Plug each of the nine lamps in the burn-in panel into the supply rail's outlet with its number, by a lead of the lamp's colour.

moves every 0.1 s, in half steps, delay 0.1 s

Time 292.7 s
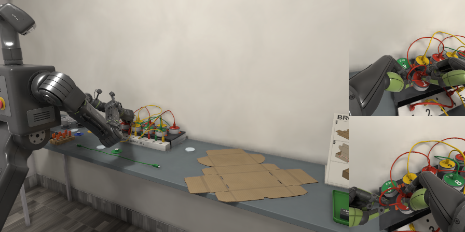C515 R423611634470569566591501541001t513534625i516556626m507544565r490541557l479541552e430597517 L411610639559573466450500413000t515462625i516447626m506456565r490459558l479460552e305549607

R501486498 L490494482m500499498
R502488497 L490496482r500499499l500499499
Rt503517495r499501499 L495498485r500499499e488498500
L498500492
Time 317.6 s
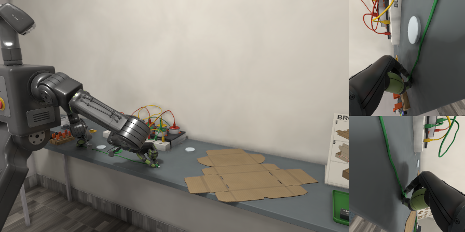C515 R478634524566568470543498590000t515535624i516557626m506544569r490540561l479540554e468573452 L369633584437568537450502413000t515463624i516442626m507456570r490460562l479461556e348556592

Rt502513496i503485495m500500497r500501497l500501498 Lt502487496i503515495m500500497r500500497l500500498
Rt502516494i503482493m500500497r500501498l500501498e508484505 Lt502484494i503518493m500500497l500500498
R497504498e515474514 Lm500500497r500499497l500500498
Rt502517494m500501497r500501499l500501499e517470518 Lt502483494i503519492m500500497l500499498
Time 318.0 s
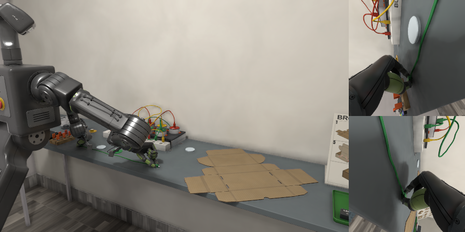C515 R478634524566568470543498590000t515536624i516557626m506544565r490541557l478541552e468572453 L368633584437568537450502413000t515463624i516442626m507456566r490460559l479460553e348556592

Rt502515495i503483494r500501499e516472520 Lt502485495i503517494
R497504498500502500500t502516494i503482493e515474517 Lt502483494i503519493m500499498r500499499
Re515472517
Re514472518
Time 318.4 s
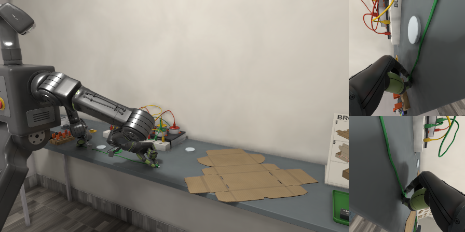C515 R478634524567568470543498590000t515536624i516557626m506545563r490542556l478542551e471567457 L368633584437568537450502413000t514463624i516442626m507455563r490459557l478459551e348556592

Re513472517 Lr499499499l500499500
R497504498e511474516
R494492499503504502500e511472509 L501490498498500496500
R489472503508508505500 L507468497496498488500
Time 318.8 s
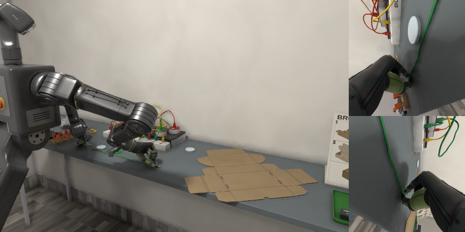C515 R478634524567568470543498590000t515536624i516557626m506545563r490542556l478542551e474562462 L368633584437568537450502413000t514463624i516442626m507455563r490458556l478458551e348556592

R478452519517514506500t502514496i503484494r499501499 L515444514492496479500t502485495i503516494r500499500
R463444540525518506500t502509497i502489496 L525430539489496472500t502490497i502511496
R452448557528520508500t502507498i502491497r500501500 L534430562487496468500t501492498i501509497
R449456567528522508500t502509498 L537436573485496467500
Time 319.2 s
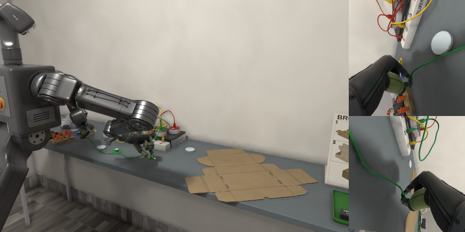C515 R472623530559576474553487584001t515535624i516557626m506545563r490543556l478542551e475561465 L374621589449581531453504412000t514464624i516442626m507455563r490457556l478458551e341547598

R448460571528524508500t501509498m500500501e494522577 L537438577487496468500m500500501e426436527
R447462573528522508500i501492497e490520584 L538440578490498468500e432444521
R453466563526520507500e487516574 L533448568490498470500e439460514
R460474548520516506500e491492570 L524460555490498478500t502490497
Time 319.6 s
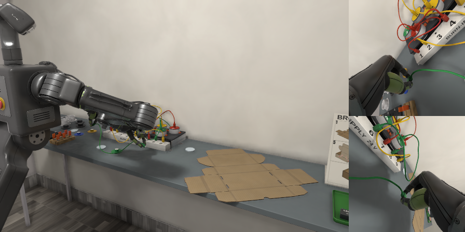C515 R460615546550585482568475569001t515535625i517557626m506545563r490543556l478542551e473566481 L384608606470593521457506410001t514465625i516442626m507455563r490457556l478458551e326535604

R465480542517512506500e498442586 L519466545493498481500
R466482543517512506500e499410596 L519468545493498481500
R460472553520518506500t502509497i501490497e485410604 L527460559492496476500
R450466565525522509500t502511496i501489496e466416606 L533450572490496470500
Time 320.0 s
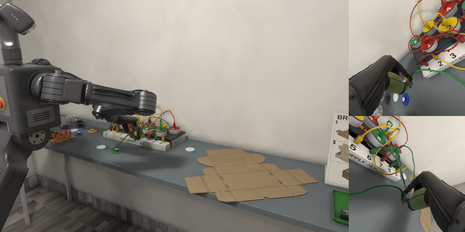C515 R453610556544589490576469557001t515535625i516557626m506545563r490543556l478542551e472557499 L390600617484598514460506409001t515464625i516442626m507455563r490457556l478458551e317531606

R444462571528524508500t502513496i502487496e457426598 L534444578487496468500i502510497
R444462571530524509500t501508497i501491497m500500499e452440583 L536444579487496468500t502488496i502511496
R445464569529522511500t501508498e450450572 L537446577488496466500t502486495i502513495m500500499
R446464570529522511500e444446567 L538448576488496466500t502485495i502515494e493500500
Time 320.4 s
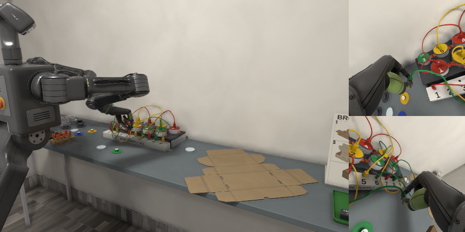C515 R440601573538593502586464536001t515535624i516557626m507545563r490543556l478542551e462543521 L399587634507600504464506407000t515464624i516442626m507455564r490457556l478458551e310530607

R446464570530522509500m500499501e437440562 L538464571488496466500t502484494i503517493
R445464572530522509500e434442556 L540484565489496465500t502482494i503518493
R445466569528522508500e437468548 L541516552488496466500
R446464570530522509500t502510497e441488541 L543542541488496466500
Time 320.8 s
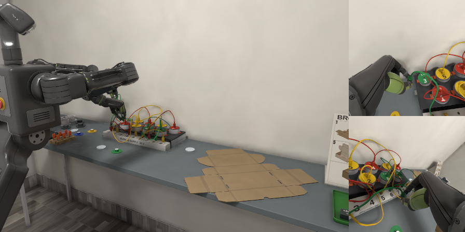C515 R428593589532593517593465513001t515534625i516557626m507544564r490543556l478542551e448532535 L409580650533594495469506405000t514464624i516443626m507455563r490457556l478458551e310533607

R450470568530522509500 L544572528488496466500
R457476565530522509500t502512496i502490497m500501499 L542592517488496466500
R470492559530522509500t502513496i502488496 L535596508488496471500
R484510551530522509500t502515495i502486495e467540519 L528586504490496475500
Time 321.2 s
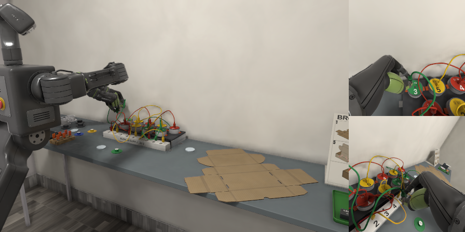C515 R417587605530590532595472489001t515535624i516557626m507545563r490543556l478542551e435533543 L419595657555582487473503404000t514464624i516443626m507455563r490457556l478458551e315546606

R508536540530520509500t502516495i503483494 L519566500493496481500
R529562530531522507500t502517494i503482493e500582496 L511548497496498488500
R533580518531522507500e499608490 L505526496t502487496i502513496
R528592508528522508500e495606482 L503510495499500497500t502492497i502508497
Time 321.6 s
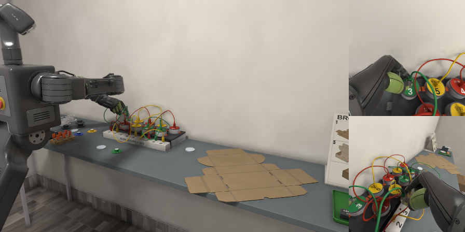C515 R419596615531583546593483468001t515536624i516557626m507545563r490543556l478542551e431546545 L423608658565574484475502403000t514464624i516442626m507455563r490457556l478458551e320558604

R516588501526520507500e486592482 L500498496
R504580493525516506500e484580480 Lm500500501
R499562490518512504500t503515495i503485495e486560482 Li501509497
R498542492512508503500t502510497i502490497r500500499e489536488
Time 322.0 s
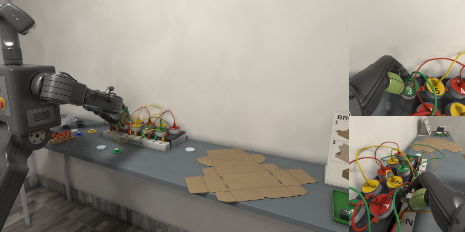C515 R422614616533576556588496453000t515536624i516557626m507545563r490543556l478542551e428568541 L423608657566573484475502403001t515464624i517442626m507455563r490457556l478458551e320559603

R499522494506504501500t501508498
hold
R501502498r500500501
Rm500499501
